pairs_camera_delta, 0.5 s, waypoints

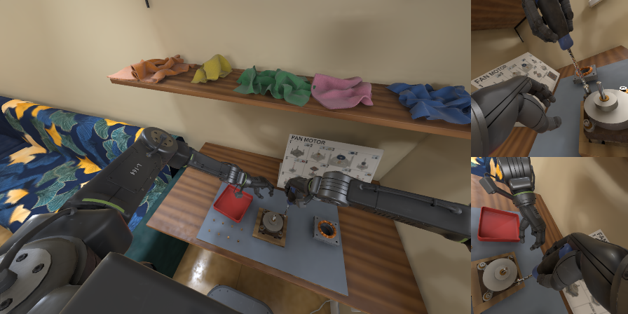R 203 145 570, -1 73 68, -27 -66 70, 21, tips 12 19 104, 20 53 105, 5 52 106, -9 36 47, -18 35 43. L 135 169 692, 39 76 53, -91 41 9, 26, tips 12 -20 104, 20 -59 106, 5 -58 105, -8 -34 55, -18 -33 50. Base. Camera 753, 0 -70 -71

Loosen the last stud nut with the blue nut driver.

R: position x=+1 y=-5 z=+1 rotation rx=+1.8 ry=+14.2 rz=+14.5 grip=-15 thumb thumb_x=+0 thumb_y=+14 thumb_z=-3 index index_x=-1 index_y=-4 index_z=-1 middle middle_x=+0 middle_y=-7 middle_z=-3 ring ring_x=+0 ring_y=-1 ring_z=+0 little little_x=+0 little_y=+0 little_z=+0 | L: position x=+0 y=+0 z=+0 grip=+1 thumb thumb_x=+0 thumb_y=+0 thumb_z=+0 index index_x=+0 index_y=+0 index_z=-1 middle middle_x=+0 middle_y=+0 middle_z=+0 ring ring_x=+0 ring_y=+0 ring_z=+0 little little_x=+0 little_y=+0 little_z=-1 | base forward=+0 left=+0 turn_left=+0.0
